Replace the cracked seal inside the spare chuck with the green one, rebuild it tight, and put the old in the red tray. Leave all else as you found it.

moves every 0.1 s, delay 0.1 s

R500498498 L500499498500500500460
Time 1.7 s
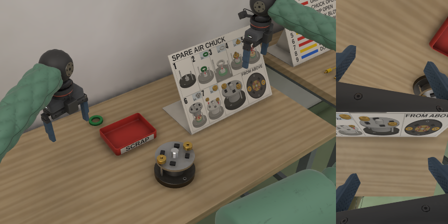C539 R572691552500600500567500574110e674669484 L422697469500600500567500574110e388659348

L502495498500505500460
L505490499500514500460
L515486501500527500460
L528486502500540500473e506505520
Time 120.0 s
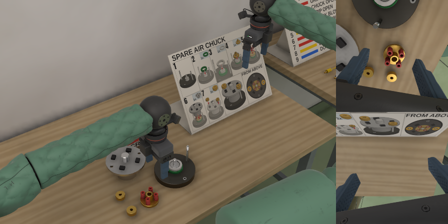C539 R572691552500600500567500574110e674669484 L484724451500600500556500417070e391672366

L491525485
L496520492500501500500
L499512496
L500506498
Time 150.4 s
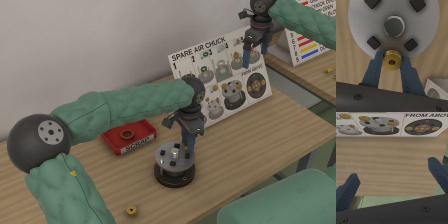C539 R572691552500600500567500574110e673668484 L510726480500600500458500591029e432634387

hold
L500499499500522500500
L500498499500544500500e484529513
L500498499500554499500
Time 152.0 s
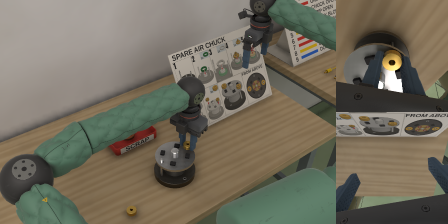C539 R572691552500600500567500574110e674668484 L510726480500600500572500430028e415672397

L500498499500558500500e500523509
L500498499500556500500
L500498499500554500500e501520508
L500498499500553500500
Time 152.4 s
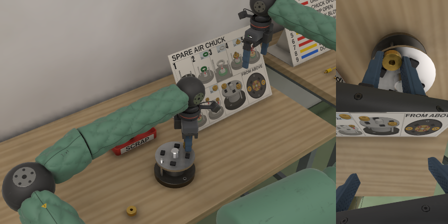C539 R572691552500600500567500574110e673668484 L510726480500600500494500400028e413681400

L500498499500554500500e503517508
L500498499500555500500
L500498499500554500500
L500498498500553500500e503517507
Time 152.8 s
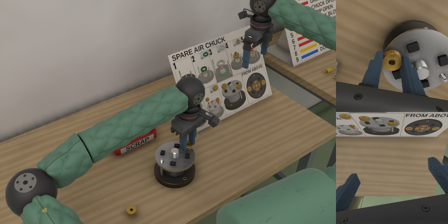C539 R572691552500600500567500574110e673668484 L510726480500600500423500436028e413688401

L500498498500552500500
L500498498500548500510e504511506
L500498498500519500509
L500498498500482500500
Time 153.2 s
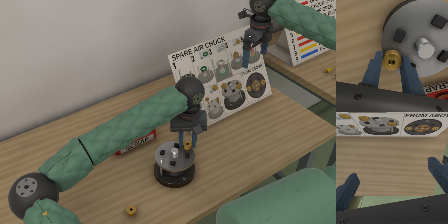C539 R572691552500600500567500574110e673668484 L510726480500600500400500501038e413694403

L501499499500459500500
L501499499500450500500e504489501
L501498499500447500500
L500498498500445500500
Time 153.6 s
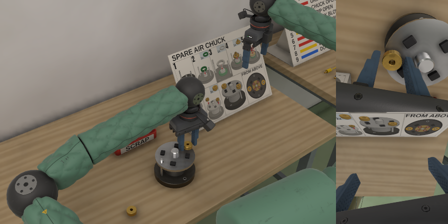C539 R572691552500600500567500574110e673668484 L510726480500600500418500443037e413690402

L500499498500446500500e504487500
L500498499500445500500
L500498499500444500500e504485499
L500498498500444500500
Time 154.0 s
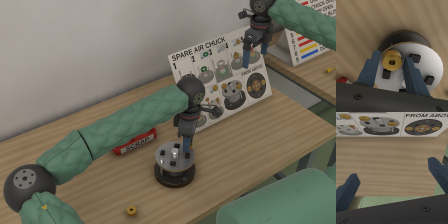C539 R572691552500600500567500574110e673668484 L510726480500600500487500401037e413683400

L500498498500444500500e505485499
L500498499500444500500
L500498499500444500500e506484499
L500498498500444500500e506482498
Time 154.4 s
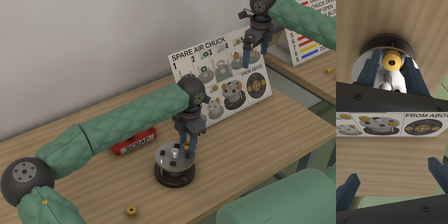C539 R572691552500600500567500574110e673668484 L510726480500600499573500432037e415673398

L500498498501443500500e507480497
L500498499501444500500
L500498499500444500500e509481498
L500498499500443499500
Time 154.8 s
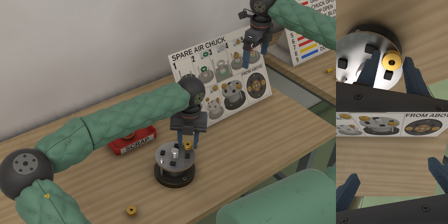C539 R572691552500600500567500574110e673668484 L510726480500600500600500500037e416666396

L500498498500444500500e511478497
L500498498500443500500
L500498499501443500500e514475497
L500499499501443500500
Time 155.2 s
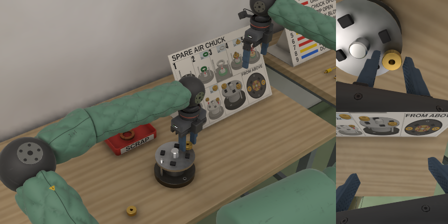C539 R572691552500600500567500574110e673668484 L510726480500600500565500576037e420655392

L500498498500442500500e518474497
L500498498500442500500
L500497499500442500482e523472496
L500498499500459500500
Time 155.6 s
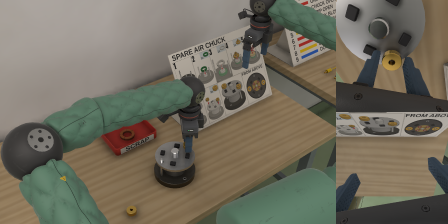C539 R572691552500600500567500574110e673668484 L510726480500600500483500599037e427642389

L500498498501483500500
L500499498501496500500
hold
hold
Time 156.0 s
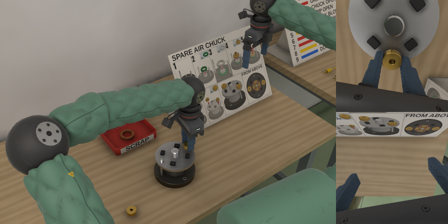C539 R572691552500600500567500574110e673668484 L510726480500600500458500591029e431635387

hold
L500499499500521500500
L500499499500543500500e485529513
L500499499500553500500
L500499499500557500500e483536514
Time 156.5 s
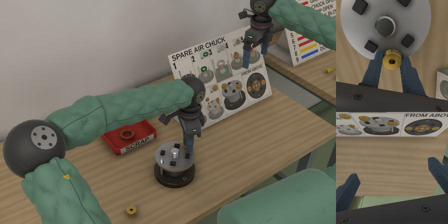C539 R572691552500600500567500574110e673668484 L510726480500600500498500600029e426644389

L500499499500559499500e485536514
L500499499500558499500
L500499499500558500500e489534513
L500499499500557500500
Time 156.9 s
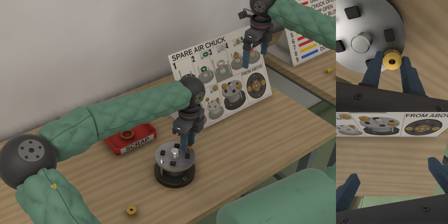C539 R572691552500600500567500574110e673668484 L510726480500600500567500574029e420654392

L500499499500556500500e494530512
L500499499500557500500
L500499499500557500500e496528511
L500499499500556499500
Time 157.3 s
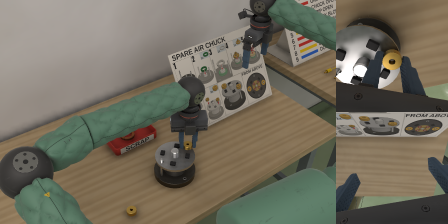C539 R572691552500600500567500574110e673668484 L510726480500600500600500496029e416665395

L500499499500557500500e498526510
L500499499500556500500
L501499499500556500500e500523510
L501499499500556500500
